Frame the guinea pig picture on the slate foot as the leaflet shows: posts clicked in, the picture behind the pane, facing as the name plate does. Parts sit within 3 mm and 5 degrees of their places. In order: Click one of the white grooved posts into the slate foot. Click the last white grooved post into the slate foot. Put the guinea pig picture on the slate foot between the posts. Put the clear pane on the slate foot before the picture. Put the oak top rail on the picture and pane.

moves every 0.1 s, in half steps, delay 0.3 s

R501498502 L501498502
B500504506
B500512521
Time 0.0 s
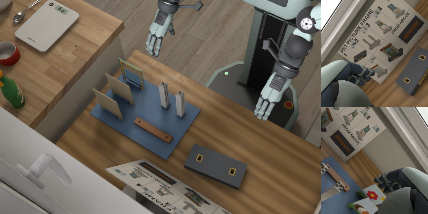C562 R488751441501600500443500418081t513490603i518589604m503590605r489590602e472678514 L563755385501600500557499582081t513510603i518411604m503411605r489410602e628660407

B499522538
B499529549
B499529549
B499523538
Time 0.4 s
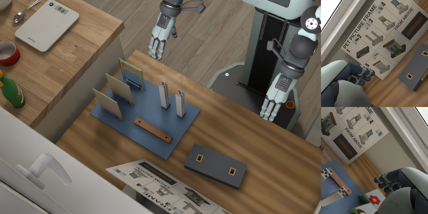C562 R495751433501600499448500414081t513490603i518589604m503590605r489590602e476678504 L572754382502600500551499586081t513510603i518411604m503411605r489410602e638660407

B500512520
hold
hold
hold
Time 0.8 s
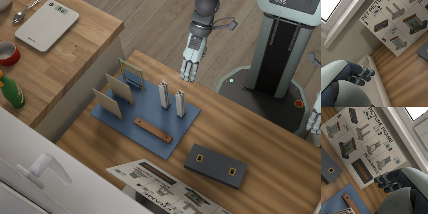C562 R516750415500600500459500409081t513490603i518589604m503590605r489590602e484678486 L599755374500600501541499591081t513510603i518411604m503411605r489410602e656660408

L508502498
hold
hold
hold
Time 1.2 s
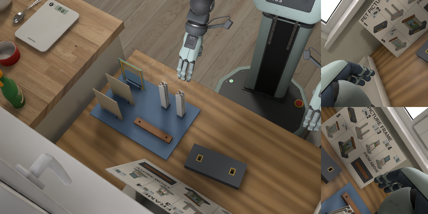C562 R511751417501600500458500409081t513490603i518589604m503590605r489590602e484678486 L594754375501600500542499591081t513510603i518411604m503411605r489410602e656660408

hold
hold
hold
hold
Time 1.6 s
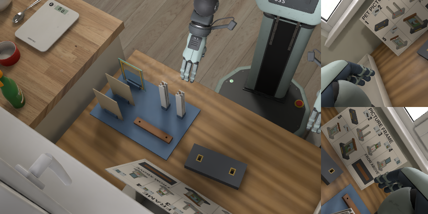C562 R513751417501600500458500409081t513490603i518589604m503590605r489590602e484678486 L596755375501600501541499591081t513510603i518411604m503411605r489410602e656660408

Ri501500500r500489501
Rm501500500r500467495
Ri502500500m502500500r501449473
Rr502457459
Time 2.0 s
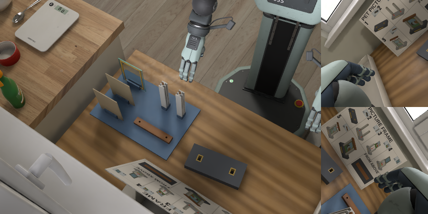C562 R513751417501600500458500409081t513490603i518589604m503590605r489587603e484678486 L596755375501600501542499591081t513510603i518411604m503411605r489410602e656660408

Rr502479460
hold
Rr500500492
Rt500501500i500497501m500499500r500500498
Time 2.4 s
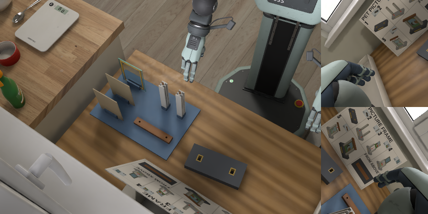C562 R513751417501600500458500409081t513490603i520589604m505590605r491534564e484678486 L596755375501600501541499591081t513510603i518411604m503411605r489410602e656660408

R491510501500504500500t500504501i500493501m500496500
R476528495500508500500t500507501i500490501m500493500
R462544490500514500500t500509501i500490500m500490500
R449556488501518502500t500510501i500490500m500489500
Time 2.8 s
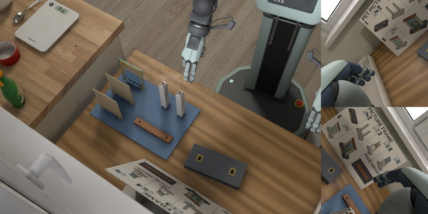C562 R512752417501600500457500410081t513491604i520585605m505588605r492534556e484678486 L596755375501600501541499591081t513510603i518411604m503411605r489410602e656660408

R452562489499516503500t500511500i500496500m500489500
R463562492498512501500t500504500i500496500m500495500
R477556497498508501500t500503500i500497500m500495500
R492546502i500500499m500499500
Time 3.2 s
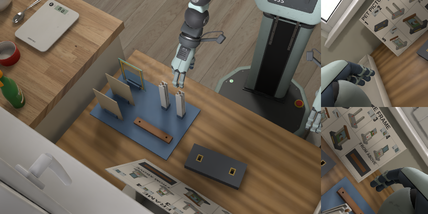C562 R502764414500600500447500415059t513503605i520573606m505575605r492534556e481685482 L595755375501600501541499591081t513510603i518411604m503411605r489410602e656660408

R501528502t500514499i500495500m500494499r500500498
R503508501500500500500t500501500i500499500m500499500r500500499
Rt500501500i500498500m500498500
Rt500496500i500501500m500501500r500500501
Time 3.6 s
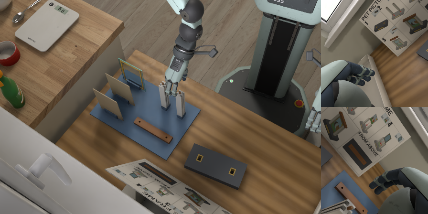C562 R499774413500600500444500417051t513508605i520571605m505571605r492534555e479690480 L596755375501600501541499591081t513510603i518411604m503411605r489410602e656660408

Rm500501500
hold
hold
R504498502
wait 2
R504522502t500501500i500499500m500499500e492520495
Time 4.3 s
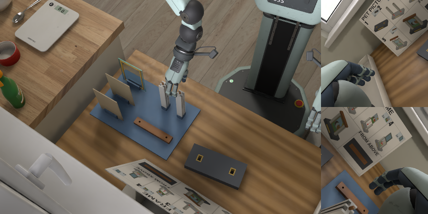C562 R499774413500600500444500417050t513508605i520570605m505571605r492534556e479690479 L596755375501600501541499591081t513510603i518411604m503411605r489410602e656660408

R505548504499498498500t500504500i500496500m500496500
R503566501t500505500i500495500m500495500
R500574500i500495500m500495500
R501574502t500504500i500495500m500495500
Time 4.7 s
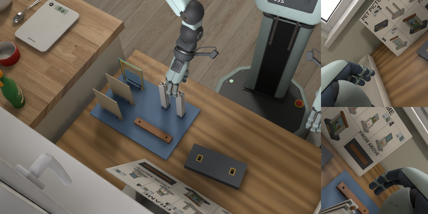C562 R500777413501600500444500417049t513508605i520570605m505570605r492534556e478694479 L596755375501600501541499591081t513510603i518411604m503411605r489410602e656660408

R501568502t500504500
R501552502t500505500
R502536503t501517497i499492499m500492498r500500498
R501518502t500501500i501500500m500499500r500501500
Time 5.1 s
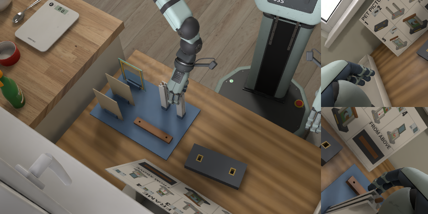C562 R500794413501600500445501417037t513513605i520563605m505564605r492534556e477703474 L595755375501600501541499591081t513510603i518411604m503411605r489410602e656660408

R503504501i500502500r500500501
Rt499493501m500504501r500500501
hold
Rt500502500i500498500m500499500
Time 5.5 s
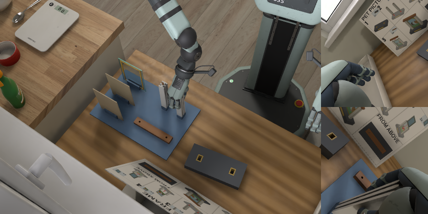C562 R500800413501600500445500417026t513521604i520560605m505559604r492534555e477706473 L596755375501600501541499591081t513510603i518411604m503411605r489410602e656660408

Rt500506500i500496500m500495500
Rt500506500i500496500
Rt500505500i500496500m500495500
Rt500505500i500496500m500495500
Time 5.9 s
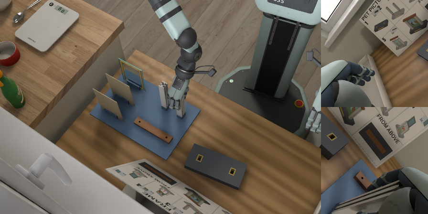C562 R500800413501600499445500417029t513519605i520560605m505560605r492534556e477706473 L596755375501600501541499591081t513510603i518411604m503411605r489410602e656660408

Rt500500499i500496500m500495500
Rt500501500i501500500m500499500
Rt501508498i500498499m500498499r500500499
Rt501516496i499496499m500496498r500500497
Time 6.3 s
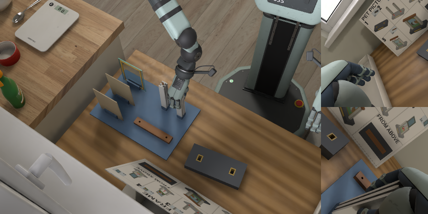C562 R500800413501600499445500417021t513522605i520556605m505555606r492534556e477706473 L596755375501600501541499591081t513510603i518411604m503411605r489410602e656660408

Rt502519494i499492498m500493497
R501496502
R503476501t501517495i499491498m500492497r500500498
R508456493r500500498
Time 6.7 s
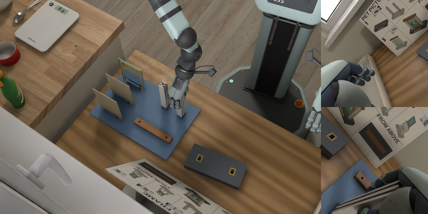C562 R500800413501600500445500417019t513524604i520556605m505556605r492534553e477706473 L596755375501600501541499591081t513510603i518411604m503411605r489410602e656660408

R523452472500498500500i499492498r500500498e516474472
R540454449501496502500r500500498e531474442
R551460433501496502500
R559468426500496500500r500500498
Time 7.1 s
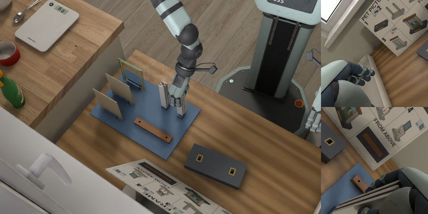C562 R502793411502600499445500416019t513524604i520555605m506555605r492534551e479702471 L595754375501600501541499591081t513510603i518411604m503411605r489410602e656660408

R559474423500494500500
R558478424500494500500
R559482426498494501500t502517495r500501499
R559488426498494501500e558508441
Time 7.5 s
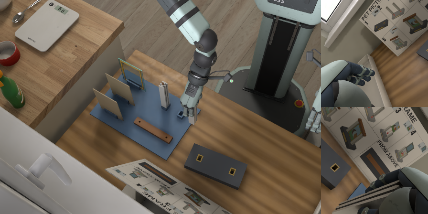C562 R514786394501600500449501414019t513524604i520555605m506555605r492534549e490696455 L596755375501600501541499591081t513510603i518411604m503411605r489410602e656660408

R559492423500494500500e560514444
R559494423500494500500e564516446
R559496423498494501500r500501499e567520449
R558498424498494501500
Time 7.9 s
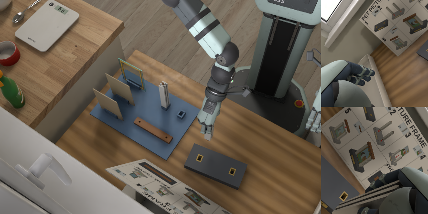C562 R527784377501600500453501412019t513524604i520555605m506555605r492535548e503697441 L596755375501600501541499591081t513510603i518411604m503411605r489410602e656660408

R553504429
R546514440500496500500
R526530466
R508538490
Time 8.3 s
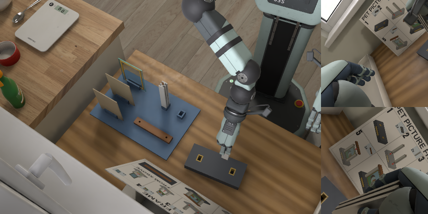C562 R539784360500600500456500410019t513524604i520555605m506555605r492536547e518701431 L596755375501600501541499591081t513510603i518411604m503411605r489410602e656660408

R498526501
R496506505497500499500
hold
hold
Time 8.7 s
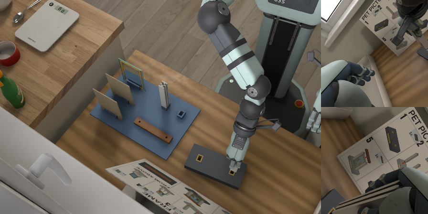C562 R543791355500600501457501410019t513524604i520555605m506555605r492536547e524707428 L596755375501600501541499591081t513510603i518411604m503411605r489410602e656660408

hold
hold
hold
R497498502
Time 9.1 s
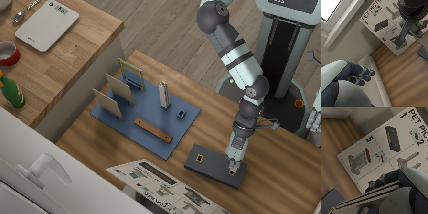C562 R543791355500600500457500410019t513524604i520555605m506555605r492536547e524707428 L596755375501600501542499591081t513510603i518411604m503411605r489410602e656660408

hold
hold
hold
R499508505500498500500
R499516505500496500500
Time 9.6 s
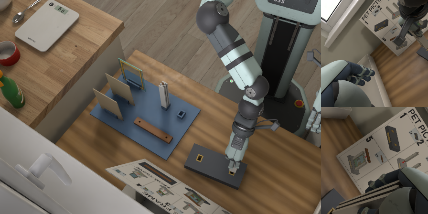C562 R543791355500600500457500410019t513524604i520555605m506555605r492536547e524707428 L596755375501600501541499591081t513510603i518411604m503411605r489410602e656660408

R499518505
R499514505
R500512504
R502510503
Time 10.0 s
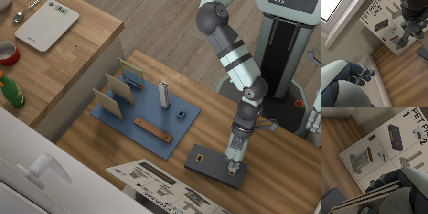C562 R542794355500600500459500409019t513524604i520555605m506555605r492536547e523708428 L596755375501600501541499591081t513510603i518411604m503411605r489410602e656660408

R499510503
R499510503
Rt503517495m499491497
hold
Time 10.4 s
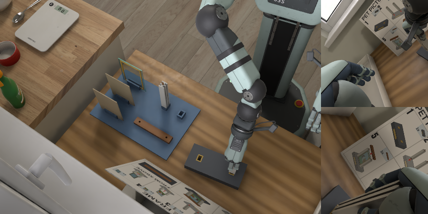C562 R543797356500600500459500409019t513524604i520555605m506555605r492536547e524710428 L596755375501600501541499591081t513510603i518411604m503411605r489410602e656660408

hold
R499508503
R499518503
R499522503
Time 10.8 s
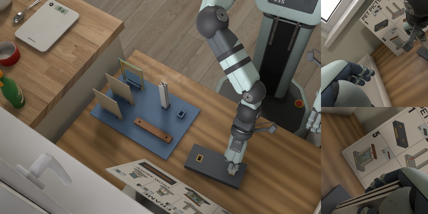C562 R543798356500600500459500409019t513524605i520555605m505555605r492536547e524711428 L596755375501600501541499591081t513510603i518411604m503411605r489410602e656660408

R499522503
R500530504
R500536504
R500534504t501518494m500493497
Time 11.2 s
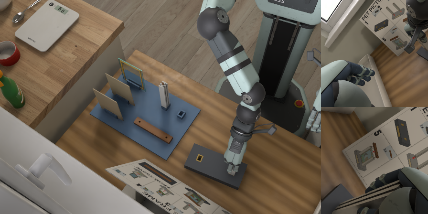C562 R543800355500600499459499409019t513523605i520555605m505554605r492536547e524713427 L596754375501600500542499591081t513510603i518411604m503411605r489410602e656660408

R499534505504498500500
hold
R500532507
R500522507
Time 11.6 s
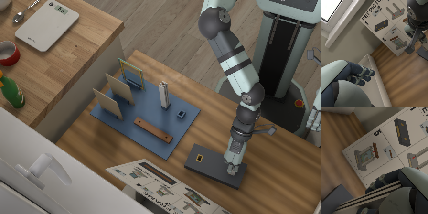C562 R543801355500600498459498409019t513522605i520554605m505553604r492536547e525714427 L596754376501600500541499591081t513510603i518411604m503411605r489410602e656660407

R500510507
R500498507
R501488506
R500486504
R500488504
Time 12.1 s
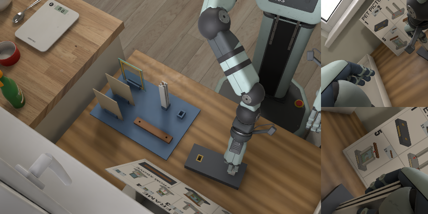C562 R542801355500600500459500409019t513522604i520554605m505554604r492536547e524713427 L596755375501600501541499591081t513510603i518411604m503411605r489410602e656660408

hold
hold
hold
R499492503t500513496i499494498m499494497
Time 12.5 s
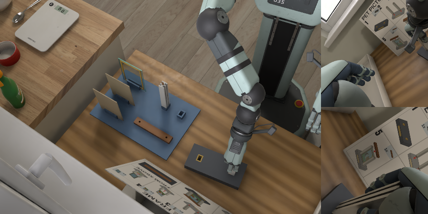C562 R543800356500600501459501409019t514523604i520555605m506555605r492536547e524712427 L596755374501600501541499591081t513510603i518411604m503411605r489410602e656660408

R499494503t500504499i500498499m500498499
R499496503t500499500i500501500m500501500
hold
Ri500501500m500501500
R499496503t500499500i500501500m500501500
R499472503t500497500i500503500m500503500e493490504
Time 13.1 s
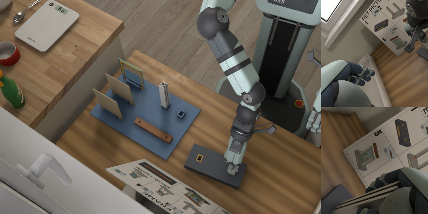C562 R543799356500600500459500409022t513521605i520556605m505556605r492536547e524711427 L596755375501600501541499591081t513510603i518411604m503411605r489410602e656660408

R500444504t500494500i500506500m500506500r500499502
R499426505t500491500i500509500m500509500r500499504
R500418507t499490500i500510500m500511500r500499504
R493416516t499492500i500508500m500509500r500499505
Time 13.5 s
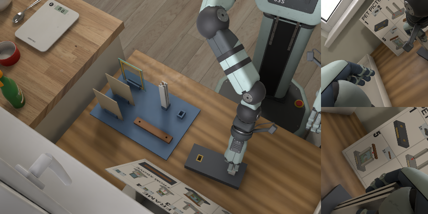C562 R543795355500600500459500409026t513519605i520559605m506558605r492536547e523708428 L596755375501600501541499591081t513510603i518411604m503411605r489410602e656660408

R481418527500502500500r500499504
R464426545500504500500r500499504
R449438560500504500500r500500502e439458545
R444446570502504499500
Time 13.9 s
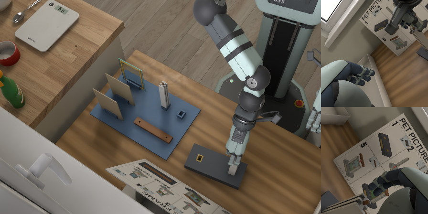C562 R541777357500600500459500409048t513509605i520569605m506570605r492534553e519695432 L596755375501600501542499591081t513510603i518411604m503411605r489410602e656660408

R440454575502506499500
R438462576500506500500
R438470576500504500500
R437480579502504499500
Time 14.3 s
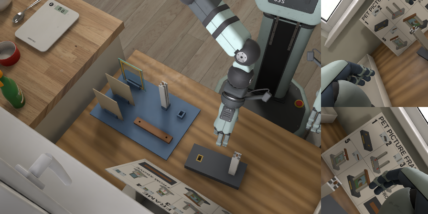C562 R530764370500600500456500410050t512508605i520570605m506571605r492534555e505686444 L596755375501600501542499591081t513510603i518411604m503411605r489410602e656660408

R435490580502506499500e441500574
R434498581500506500500e442512576
R434504581501506502500e446518578
R435512580503506501500
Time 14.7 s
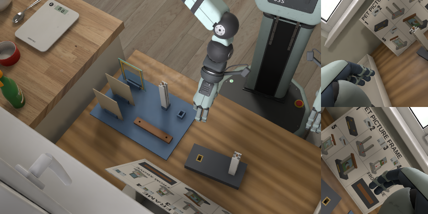C562 R516758387500600500453500412050t512508605i520570605m506571605r492534555e492683461 L596755375501600501542499591081t513510603i518411604m503411605r489410602e656660408

R436518577500506500500
R437526579500504500500
R438532576500504500500
R444538570500504500500
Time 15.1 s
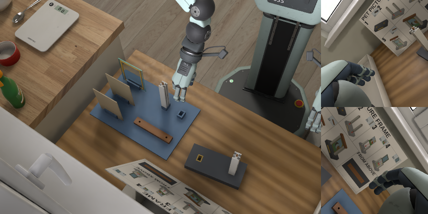C562 R501760404500600500449500414050t512508605i520570605m506571605r492534555e480688480 L596755375501600501542499591081t513510603i518411604m503411605r489410602e656660408

R454544560500504500500
R472548535
R492546514
R499528503
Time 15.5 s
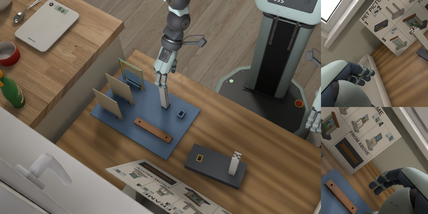C562 R488768420500600499446499416050t512508605i520570605m506571605r492534555e474699500 L595755375501600501542499591081t513510603i518411604m503411605r489410602e656660408

R502508499
hold
hold
hold
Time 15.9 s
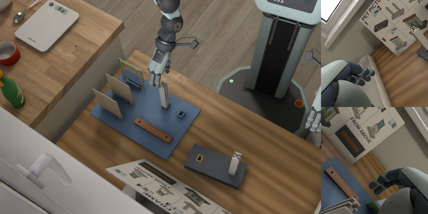C562 R485776423500600500445500416050t512508605i520570605m506571605r492534555e473703502 L595755375501600501541499591081t513510603i518411604m503411605r489410602e656660408

hold
R504498500
R506498499
hold
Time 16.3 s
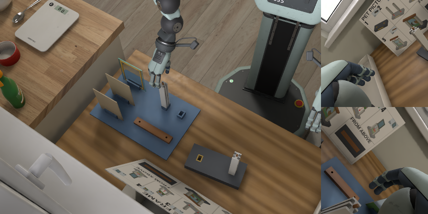C562 R485776423500600499445500416050t512508605i520570605m506571605r492534555e473703502 L595755375501600501542499591081t513510603i518411604m503411605r489410602e656660408

hold
hold
R499520503t500503500i500497500m500497500
R497544502502500499500t500505500i500495500m500495500
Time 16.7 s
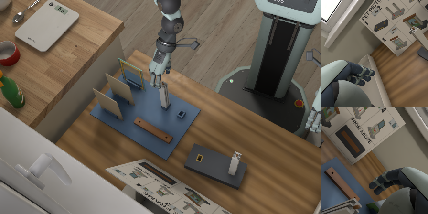C562 R486776423500600499445500416050t512508605i520570605m506571605r492534555e473703501 L596755375501600501541499591081t513510603i518411604m503411605r489410602e656660408

R496562500m500495500
R500570500t500504500i500495500m500495500
R501568502t500504500i500496500m500496500e495530484
R501560502t500501500i500499500m500499500e496528486
